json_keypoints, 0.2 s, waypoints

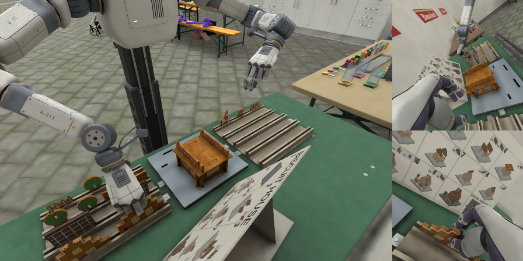R 550 -315 94, -1 0 -100, 100 0 -1, 2, tips 16 36 124, 25 53 126, 7 53 125, -9 40 60, -21 40 54. L 478 199 274, 6 -21 -98, -25 94 -22, 31, tips 15 -24 124, 24 -70 125, 6 -70 126, -10 -40 66, -21 -39 59. Base. Camera 914 -356 618, -64 44 -63, 59 81 -4
{"right": {"points": [550.5, -315.3, 214.4, 538.7, -314.8, 94.5, 560.6, -314.9, 94.3], "thumb": [15.5, 36.1, 124.3], "index": [24.6, 52.7, 125.8], "middle": [7.0, 53.3, 124.5], "ring": [-9.5, 40.1, 60.1], "little": [-20.7, 39.6, 54.5]}, "left": {"points": [471.2, 224.6, 390.7, 471.5, 223.0, 268.0, 484.5, 174.8, 279.3], "thumb": [14.6, -24.0, 124.2], "index": [23.8, -70.5, 124.8], "middle": [6.3, -70.0, 125.6], "ring": [-9.9, -40.2, 66.0], "little": [-21.0, -39.4, 59.3]}, "base": [0.0, 0.0, 0.000]}

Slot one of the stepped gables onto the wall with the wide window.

{"right": {"points": [550.8, -312.2, 253.4, 539.5, -312.7, 133.5, 559.5, -312.8, 133.3], "thumb": [17.2, 53.4, 117.5], "index": [21.8, 42.9, 121.8], "middle": [6.1, 46.9, 121.1], "ring": [-9.5, 40.1, 57.9], "little": [-20.5, 39.7, 53.0]}, "left": {"points": [471.0, 224.8, 390.7, 471.3, 223.4, 268.0, 484.3, 174.9, 279.4], "thumb": [14.6, -24.2, 124.2], "index": [23.8, -70.6, 124.8], "middle": [6.2, -70.0, 125.6], "little": [-21.5, -39.4, 58.7]}}
